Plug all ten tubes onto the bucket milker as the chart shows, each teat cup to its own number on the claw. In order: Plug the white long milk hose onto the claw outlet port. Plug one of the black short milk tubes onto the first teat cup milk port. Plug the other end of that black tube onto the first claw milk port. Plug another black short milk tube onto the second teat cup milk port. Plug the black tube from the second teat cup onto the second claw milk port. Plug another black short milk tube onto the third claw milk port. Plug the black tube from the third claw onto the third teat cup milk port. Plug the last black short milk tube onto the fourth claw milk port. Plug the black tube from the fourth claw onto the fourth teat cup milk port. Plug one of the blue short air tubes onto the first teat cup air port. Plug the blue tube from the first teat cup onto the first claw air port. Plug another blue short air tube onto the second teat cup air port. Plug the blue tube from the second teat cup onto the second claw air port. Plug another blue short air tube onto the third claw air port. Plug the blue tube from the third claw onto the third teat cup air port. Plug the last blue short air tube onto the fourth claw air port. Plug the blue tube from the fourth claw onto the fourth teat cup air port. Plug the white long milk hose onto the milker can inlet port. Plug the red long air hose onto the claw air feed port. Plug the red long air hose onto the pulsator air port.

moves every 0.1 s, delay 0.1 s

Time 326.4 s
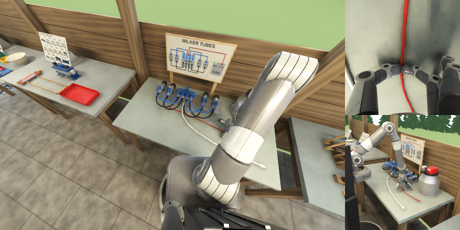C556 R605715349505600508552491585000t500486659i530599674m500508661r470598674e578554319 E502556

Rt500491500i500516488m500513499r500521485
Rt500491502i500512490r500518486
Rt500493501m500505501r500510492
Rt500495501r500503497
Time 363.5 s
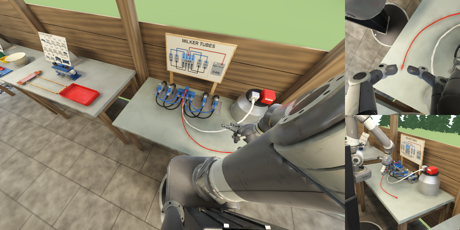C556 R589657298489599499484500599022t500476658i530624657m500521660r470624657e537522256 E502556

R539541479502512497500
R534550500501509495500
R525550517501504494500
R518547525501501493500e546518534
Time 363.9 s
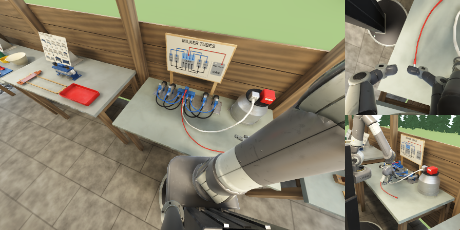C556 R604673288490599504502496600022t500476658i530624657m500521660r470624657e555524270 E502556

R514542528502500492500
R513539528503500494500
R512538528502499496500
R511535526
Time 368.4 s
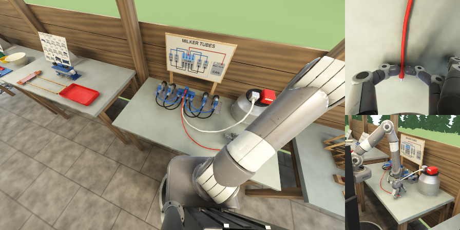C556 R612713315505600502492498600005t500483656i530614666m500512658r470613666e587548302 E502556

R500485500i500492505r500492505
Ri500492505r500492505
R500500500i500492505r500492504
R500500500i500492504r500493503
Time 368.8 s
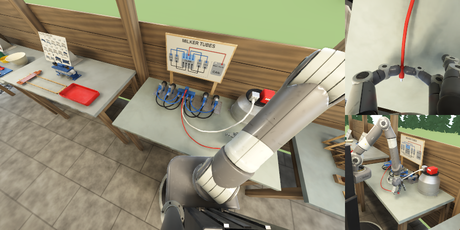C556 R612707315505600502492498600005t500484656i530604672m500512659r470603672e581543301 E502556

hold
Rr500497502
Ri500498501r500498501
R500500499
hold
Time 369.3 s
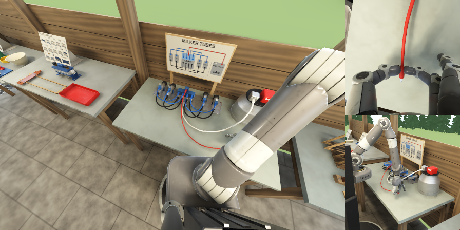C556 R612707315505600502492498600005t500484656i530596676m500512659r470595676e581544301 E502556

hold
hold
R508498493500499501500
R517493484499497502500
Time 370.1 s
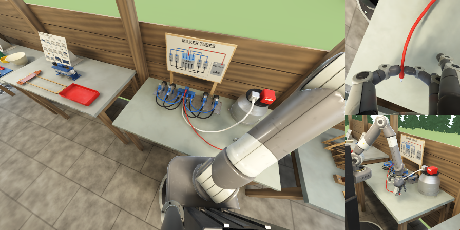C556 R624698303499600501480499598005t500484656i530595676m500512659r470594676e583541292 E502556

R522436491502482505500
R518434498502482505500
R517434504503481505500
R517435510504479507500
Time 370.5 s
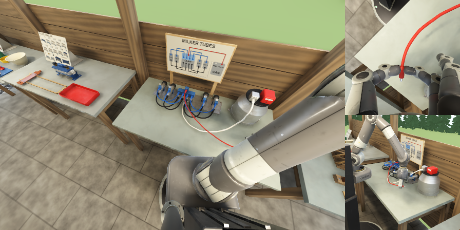C556 R634670300493600504455493589005t500484656i530595676m500512659r470594676e574531279 E502556

R517440523506475509500
R518449538509473511500
R517465552511473512500
R515479562513474513500
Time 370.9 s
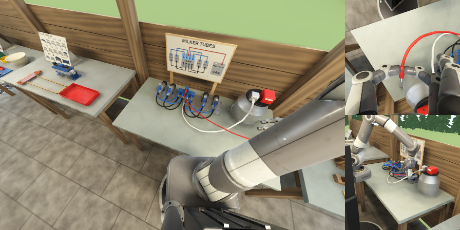C556 R641645312478597510427477564005t500484656i530595676m500512659r470595676e573530276 E502556

R514490566514479515500
R514496566514485516500
R515503559512491515500
R514509552509497515500
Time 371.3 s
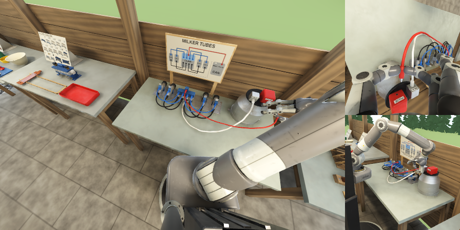C556 R647640340454587518420450535005t500484656i530595676m500512659r470595676e593544284 E502556

R513514548507499514500
R513523543504500511500e538557517
R513531538502500507500e531558517
R510529528501500504500e521548514
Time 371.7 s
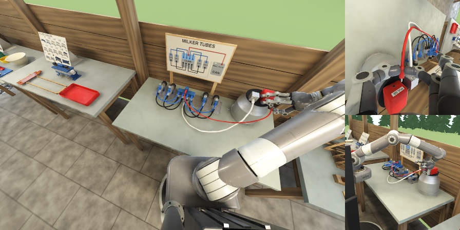C556 R653648359439576522430435529005t500484656i530595676m500512659r470595676e612568293 E502556

R506523519e513534508
R503512510e506517503
Re502505500
R500500501
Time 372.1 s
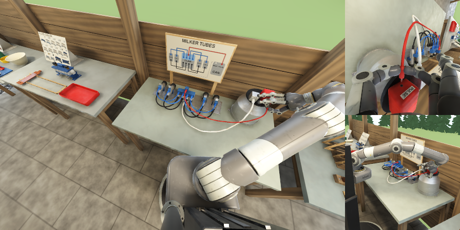C556 R656656366437574522432433529005t500484656i530595676m500512659r470595676e619584297 E502556

hold
hold
hold
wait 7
R501500504500499500500
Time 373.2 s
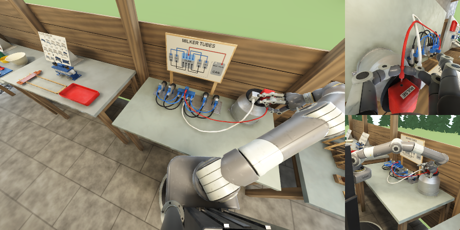C556 R656656366437574523432433529005t500484656i530595676m500512659r470595676e619583297 E502556

R502499507499498500500
R502500508499498500500
R501501507
R502500505
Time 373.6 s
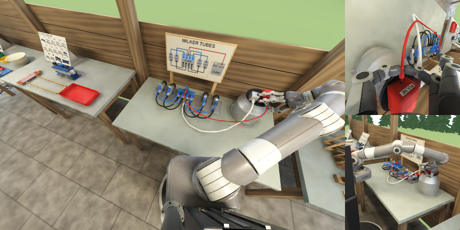C556 R657655368437574521431433528005t500484656i530595676m500512659r470595676e619588300 E502556

R502500505
R502500505
R501500505
R502499506
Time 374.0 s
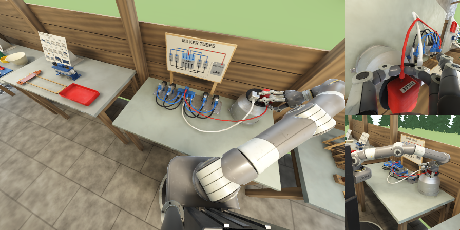C556 R658656370437574521431433528005t500484656i530595676m500512659r470595676e620592302 E502556

R502499508
R502500509
R502499510
R501500511501499500500e505528504
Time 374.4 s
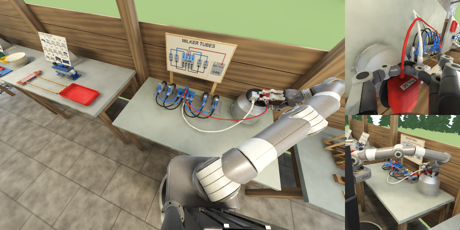C556 R659655372437575521431433528005t500484656i530595676m500512659r470595676e620597305 E502556

R501500510e504528504
R502499506e500521505
R501500506500501501500m500474481e499512505
hold
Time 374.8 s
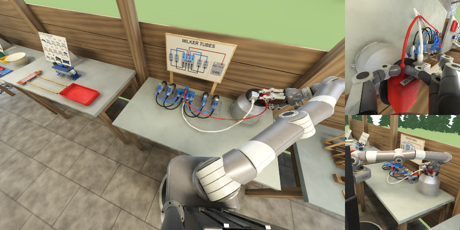C556 R660655375437574522431433527005t500484657i530595676m500513660r470595676e622606306 E502556

hold
hold
R499500501
R500500499
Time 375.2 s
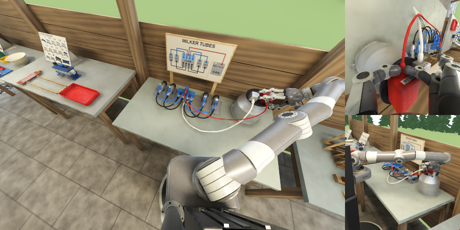C556 R661655375437574522431433528005t500484657i530595676m500513660r470595676e622607306 E502556

R500500498
R499500497
hold
hold
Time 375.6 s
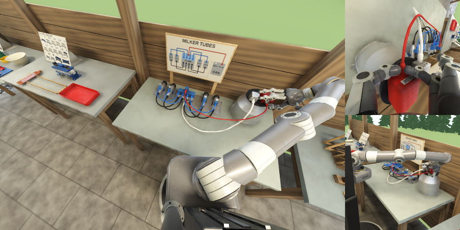C556 R660655374436574522431433528005t500484657i530595676m500513660r470595676e622605303 E502556

hold
Rt500512493m500479486
Rt500504498m500492496
Rt500499500m500501500
R500500498t500498500m500502500
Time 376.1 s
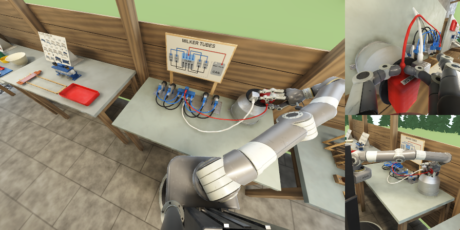C556 R660655374436574522431433528006t500484657i530595676m500513660r470595676e622605303 E502556

Rt500496500m500503500
Rt500495500m500504500
Ri500514492m500506499r500514493
Rt500497501i500519489m500504500r500520489
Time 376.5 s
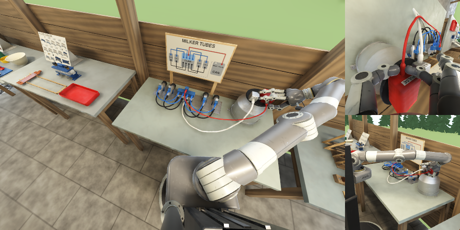C556 R660655373436574522431433528011t500482657i530595676m500516661r470595676e622605303 E502556

Ri500520488m500502500r500520488
Ri500516489r500516489
R500499500i500511492r500511491
R501497499i500506494
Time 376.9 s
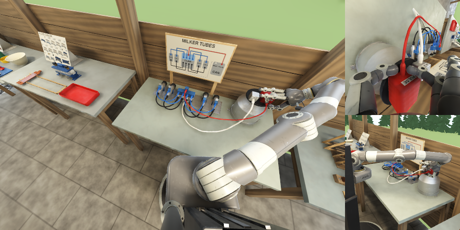C556 R660655373436574522431433528019t500478658i530618663m500520660r470617663e622605303 E502556

R502496497i500503497
R502495496i500504496r500502498
R501496497500499499500i500505496e502502500
R500496497e503506499
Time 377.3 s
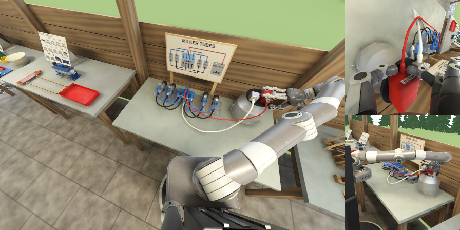C556 R661654372436574522431433528019t500478658i530621661m500520660r470624658e622605303 E502556

R502496497e503507498
R503493494499501499500i500501499e506500492
R502491490498501497500e512488474
R499488487498500495500e515481460
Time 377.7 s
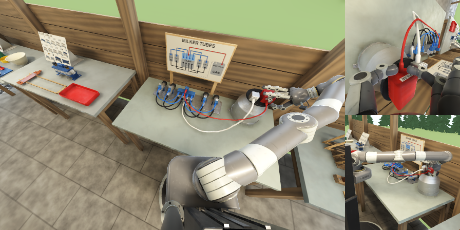C556 R661651371437575521431433527019t500478658i530625657m500520660r470624657e623606301 E502556

R498483487499500494500
R496485487498500494500
R495485486498500494500t500496500m500504500
R491483480497501493500t500487501m500512500
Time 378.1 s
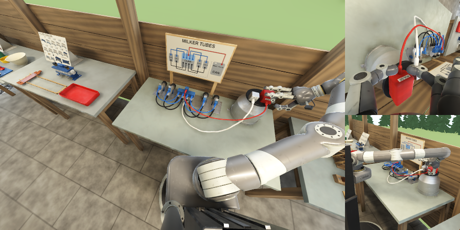C556 R662647366443580519426440530019t500478658i530625657m500520660r470624657e628598285 E502556

R487481474496503491500t500484505m500520509
R484479472496503491500t500485508
R481479468496504491500e495477448
R477478463496506491500t500495503e491477444
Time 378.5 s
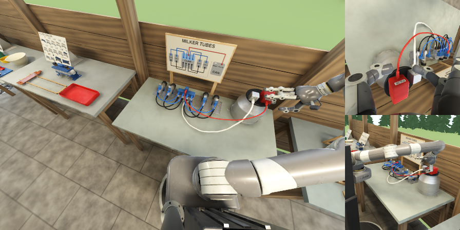C556 R657639357454587516420452535046t500466661i530625657m500535666r470624657e628586265 E502556

R473477457495507491500e485475443
R469476453495508491500e479473443
R470478457495508492500e480483448
R479485470496505495500t500499500e499516467
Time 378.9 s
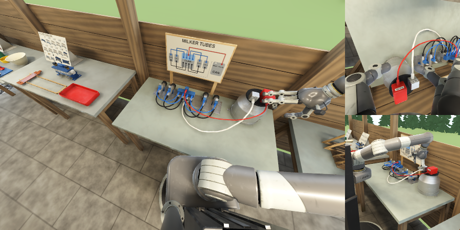C556 R645628337472595513418469547059t500458667i530625657m500541669r470624657e622575239 E502556

R490492483498503498500e514539485
R495496490499503499500e514536494
R493495490498502499500e509527497
R491494489498502499500e508523500
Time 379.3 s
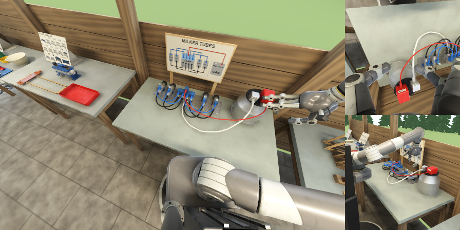C556 R638624327480597513419476554060t500457667i530625657m500541669r470624657e623586228 E502556

R492495489498502499500e506520498
R493495488498502498500e505519498
R490494486498502497500e504520497
R490493487498502498500e504517500
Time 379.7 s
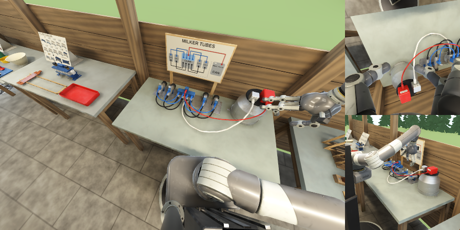C556 R635621322484598512421480557060t500457667i530625657m500541669r470624657e626596227 E502556

R495496493499502499500e502508500
Re501501502
hold
hold
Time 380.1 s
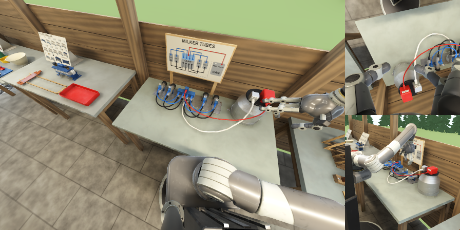C556 R633619318487598511422483560060t500457667i530625657m500541669r470624657e627600226 E502556

hold
hold
hold
hold
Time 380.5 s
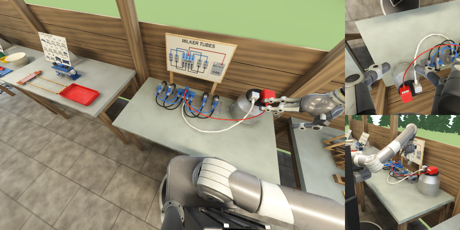C556 R633619318486598511422483560060t500457667i530625657m500541669r470624657e627600227 E502556

hold
hold
hold
hold
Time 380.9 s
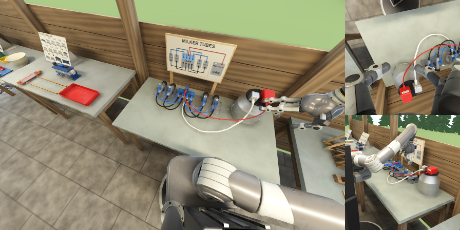C556 R633619318486598511422483560060t500457667i530625657m500541669r470624657e627600227 E502556

done
